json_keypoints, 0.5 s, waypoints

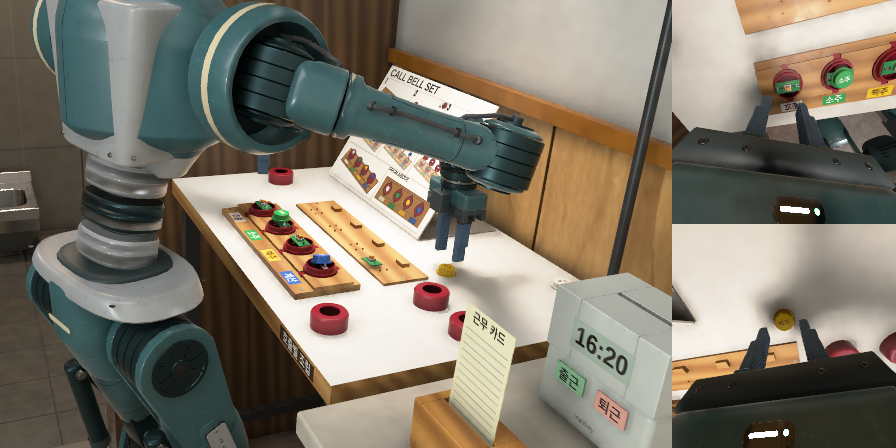R 491 -214 48, 0 0 -100, -31 -95 0, 42. L 387 180 117, 0 0 -100, -69 -72 0, 36. Base. Camera -546 -920 575, 67 64 -37, 71 -70 7
{"right": {"points": [491.9, -214.6, 167.7, 501.0, -184.8, 47.7, 481.9, -244.1, 47.7]}, "left": {"points": [387.1, 180.1, 236.8, 368.2, 159.9, 116.8, 406.6, 200.0, 116.8]}, "base": [0.0, 0.0, 0.000]}

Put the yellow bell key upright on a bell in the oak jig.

{"right": {"points": [490.8, -214.6, 138.2, 500.1, -185.1, 18.1, 481.0, -244.4, 18.2]}, "base": [0.0, 0.1, 0.000]}
